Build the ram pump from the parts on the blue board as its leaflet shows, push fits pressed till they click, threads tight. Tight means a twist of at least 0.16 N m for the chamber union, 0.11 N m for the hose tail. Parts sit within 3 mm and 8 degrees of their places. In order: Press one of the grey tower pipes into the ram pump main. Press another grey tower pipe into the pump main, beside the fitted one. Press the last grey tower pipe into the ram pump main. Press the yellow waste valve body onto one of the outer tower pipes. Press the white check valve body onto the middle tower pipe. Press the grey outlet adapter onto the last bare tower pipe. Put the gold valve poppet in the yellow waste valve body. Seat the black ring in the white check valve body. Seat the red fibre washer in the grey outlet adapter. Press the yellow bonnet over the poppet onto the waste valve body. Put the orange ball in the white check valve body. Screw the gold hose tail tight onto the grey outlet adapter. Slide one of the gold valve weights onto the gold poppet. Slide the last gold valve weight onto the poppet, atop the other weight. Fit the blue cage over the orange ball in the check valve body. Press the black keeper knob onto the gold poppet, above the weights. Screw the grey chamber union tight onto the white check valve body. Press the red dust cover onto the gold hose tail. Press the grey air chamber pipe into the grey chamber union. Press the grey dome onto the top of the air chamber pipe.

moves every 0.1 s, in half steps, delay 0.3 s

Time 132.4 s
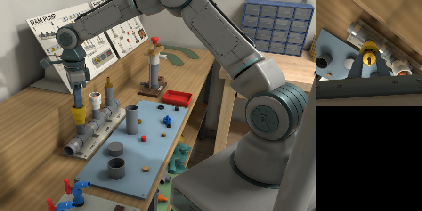C528 R435619468500600499461501592026e514525451

hold
hold
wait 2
R502486500500506500500
R502464502500514500500
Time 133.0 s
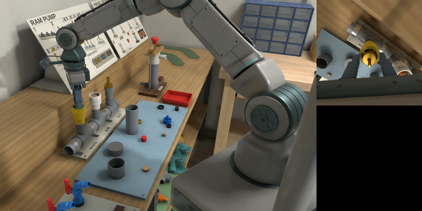C528 R435619468500600499461501592042e514525451

R507434505500526500500
R516410511500538500500
R540424528500546500500
R566468549500550500500
R585510567500552500500
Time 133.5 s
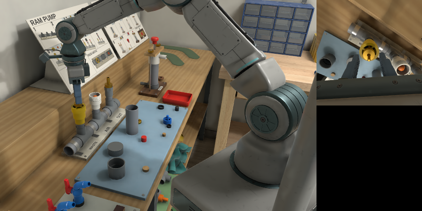C528 R436611468500600499473501596042e517519448

R590526572500552500500e549482521
R591528570500550500500
R591528570500550500500
R589530570500552498500
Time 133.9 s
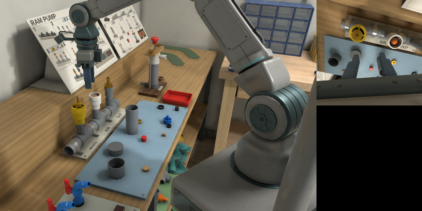C528 R449605479500600500508500600042e527513449

R587536567498552498500
R582550562498550500500
R571568556500550500500
R557588543500550500500
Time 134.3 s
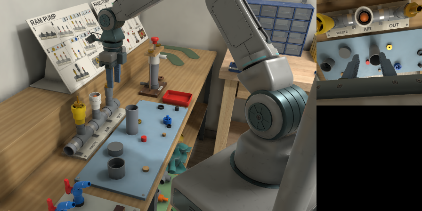C528 R467611493500600500543500590042e534511453

R541602532502552500500
R528610522502552500500
R516610513500550500500
R509598508500542500500
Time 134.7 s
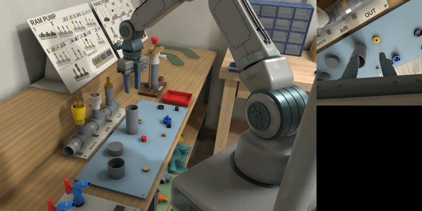C528 R480626504500600499572501570042e535517459

R504576503500530500500
R502546500502516500500
R500520500
R500504500500502500500
